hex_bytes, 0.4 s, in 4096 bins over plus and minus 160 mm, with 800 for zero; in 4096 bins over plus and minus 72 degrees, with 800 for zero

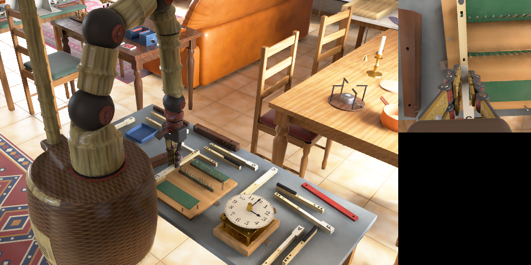R -79 1009 1333, 0 100 -1, 74 0 -67, 12. Base. Camera 1095, 1 54 84, 100 -2 0

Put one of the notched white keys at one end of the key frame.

8027FE872800800800FFF800800800
